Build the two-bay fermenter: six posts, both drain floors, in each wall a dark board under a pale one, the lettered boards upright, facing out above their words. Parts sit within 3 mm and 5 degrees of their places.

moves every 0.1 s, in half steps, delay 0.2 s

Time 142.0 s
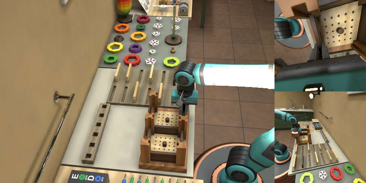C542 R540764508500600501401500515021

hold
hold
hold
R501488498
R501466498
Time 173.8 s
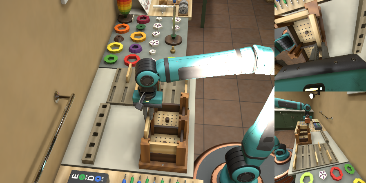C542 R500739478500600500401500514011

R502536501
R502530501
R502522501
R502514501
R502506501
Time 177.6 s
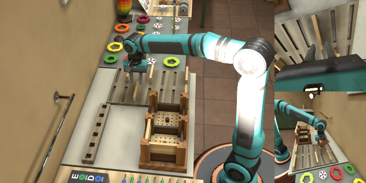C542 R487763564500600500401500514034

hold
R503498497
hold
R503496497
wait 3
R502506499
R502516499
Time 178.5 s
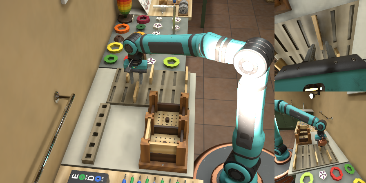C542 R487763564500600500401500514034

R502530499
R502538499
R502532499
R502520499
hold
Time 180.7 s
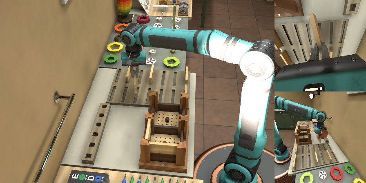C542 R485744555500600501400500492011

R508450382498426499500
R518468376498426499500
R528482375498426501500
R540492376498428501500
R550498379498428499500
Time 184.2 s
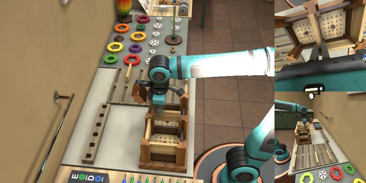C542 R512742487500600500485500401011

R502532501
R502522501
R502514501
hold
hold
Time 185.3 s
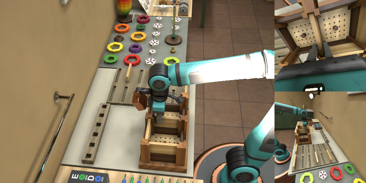C542 R512751487500600500485500401033

hold
R502480501
R501462502
R497442518
R490436539500504500500
R477446579500512500500
R466464613500522500500
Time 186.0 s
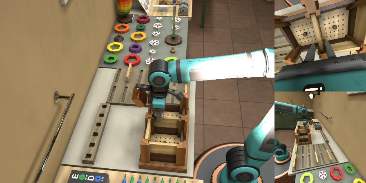C542 R512745488500600500486500401034

R460482636500538500500
R459492640500550500500
R461498641502558501500
R462500639502562499500
R462502639502564499500
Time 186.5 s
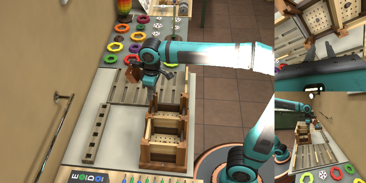C542 R504737513500600499463499407034

R460504638502564501500
R460506636502564501500
R460508636502564501500
R460512636502566499500
R461516634502566499500
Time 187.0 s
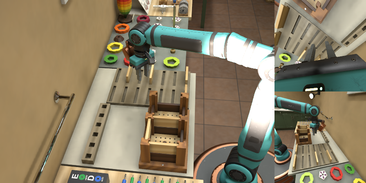C542 R494738546500600499422499437034

R461522633502564501500
R461530633502562501500
R461542633502560501500
R462554629502554501500
R466572613502540501500
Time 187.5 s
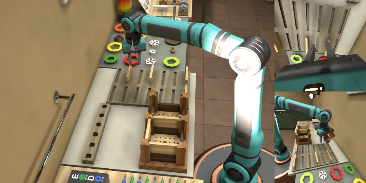C542 R485742578500600499401500485034

R474584590502524501500
R484578554502512501500
R493558525
R501528504
R502510501
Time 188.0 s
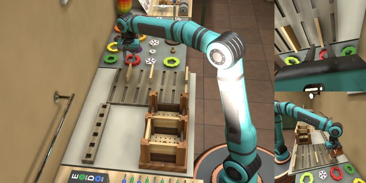C542 R477759603500600499401500514034

hold
hold
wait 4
R501496496
hold
hold
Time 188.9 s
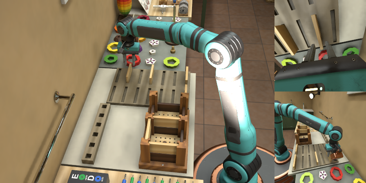C542 R477763604500600500401500515034

hold
R502506499
R502516499
R501530498
R501536498
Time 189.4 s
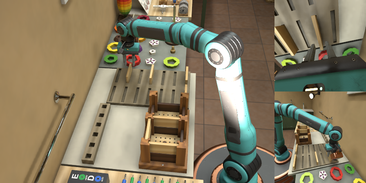C542 R477764603500600500401500515034

R502530499
R502518499500500500500
hold
R502502499
R502498499
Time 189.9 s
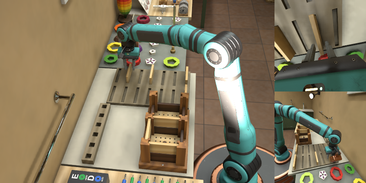C542 R477771603500600500401500515034

R502498499500500500466
R502496499
hold
hold
hold
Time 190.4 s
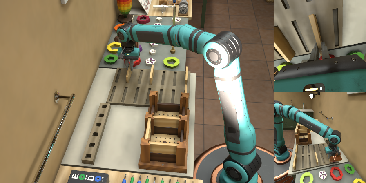C542 R477772603500600500401500515011

hold
R502480499
R503460497
R505424489
R507394479
R514374460
R520370437
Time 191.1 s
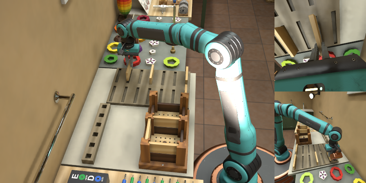C542 R477762602500600500401500515011

R529386411
R535402391
R541428374
R543448365
R547470359
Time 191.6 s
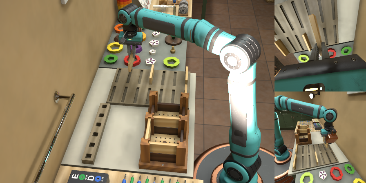C542 R483736583500600501401500515011

R547484357
R548494355
R548498353498498499500
R548498353
R546500355
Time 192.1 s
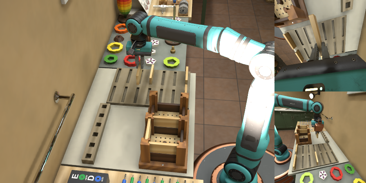C542 R493731550500600501401500515011

R544502363
R540504376
R530504407
R520506439
R510508470
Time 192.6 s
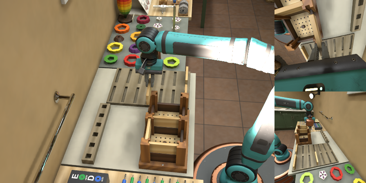C542 R504731518500600501401500514011

R505508489
hold
hold
hold
hold
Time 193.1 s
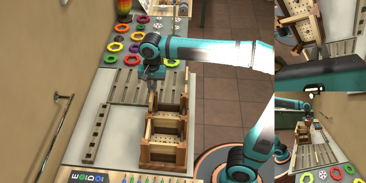C542 R505733512500600500401500514011

hold
hold
R502500501
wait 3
R502502499
R502506499
R502512499
R502516499
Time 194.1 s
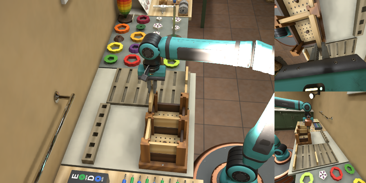C542 R505734512500600500401500514011

R502518501
R502520501
R502528501
R502536499
R502542499
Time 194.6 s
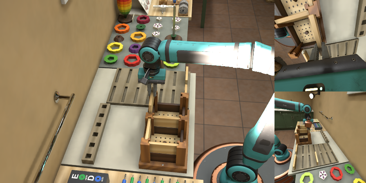C542 R505738512500600500401500514011

R502540501
R502538501
R502530501
R502522499
R502514499
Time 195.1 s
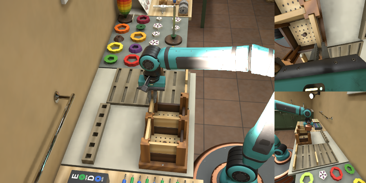C542 R505748512500600500401500514011

hold
hold
hold
R502500501500502500523
hold
hold
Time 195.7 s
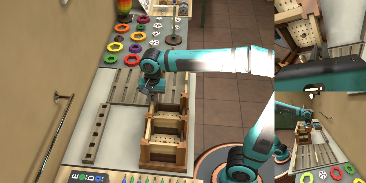C542 R505751512500600500401500514011

hold
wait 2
R502480501
R501460502
R502440517
R504432540
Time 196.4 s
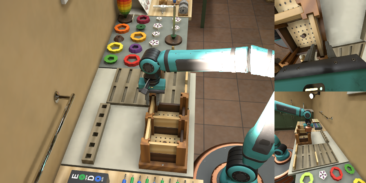C542 R505750512500600500401500515034

R504444582
R506464621
R505486648
R506496659
R505504663
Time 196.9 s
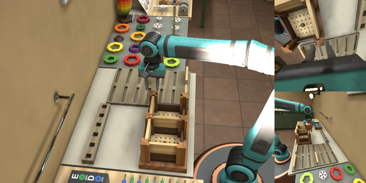C542 R506738526500600499401500515034

R507508663
R508518661
R506526659
R507542655
R505558646
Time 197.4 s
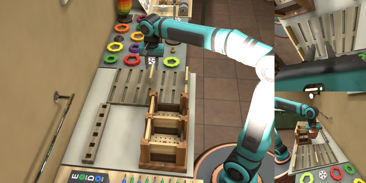C542 R506739564500600499401500515034

R506582621
R505596592
R505586553
R504562524
R503532505
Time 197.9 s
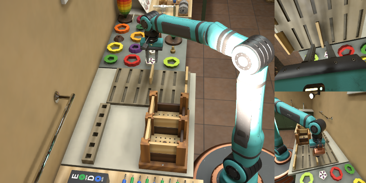C542 R507755596500600499401500515034

hold
hold
hold
R501506498
R502516499
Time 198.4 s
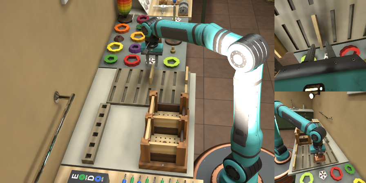C542 R508763599500600500401500515034

R502530499
R502538499
R502532499
R502520499
hold
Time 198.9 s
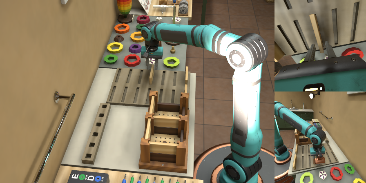C542 R507770599500600500401500515034

R502500499501498502500
hold
R502496499500500500466
hold
R501498498500500500500
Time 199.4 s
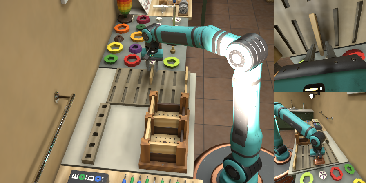C542 R508772599499600500401499514034

hold
hold
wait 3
R502480499
R502460499
R503422490500496500500
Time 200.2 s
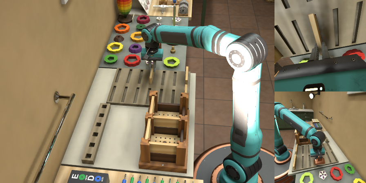C542 R507772599500600500401500514011

R505392483500488500500
R507374465500472500500
R509374449500454500500
R510392428500438500500
R511410416500430500500
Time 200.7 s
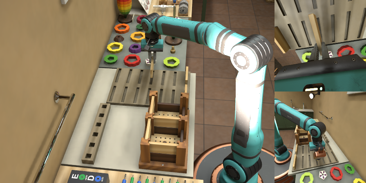C542 R508753596500600500400500506011

R515432403498428499500
R516448392498428499500
R517466387498428499500
R516480382498428499500
R517490380498428501500
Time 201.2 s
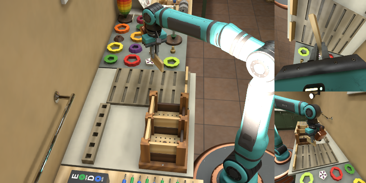C542 R510733575500600500412500452011

R517496378498428501500
R518498376498428501500
R518500376498430499500
R518502376498442499500
R517504380498456499500
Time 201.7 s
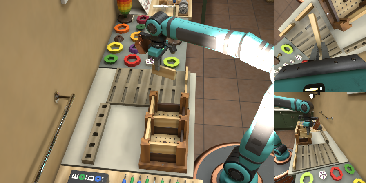C542 R514731547500600500455500411011

R514504405499476502500
R511506435499490502500
R504508468
R501506488498500499500
R500504500
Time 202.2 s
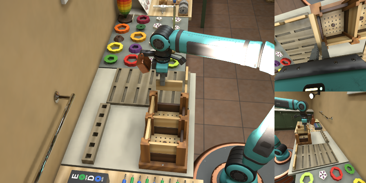C542 R517732523500600501486501401011

R502502501
hold
hold
hold
R502502501
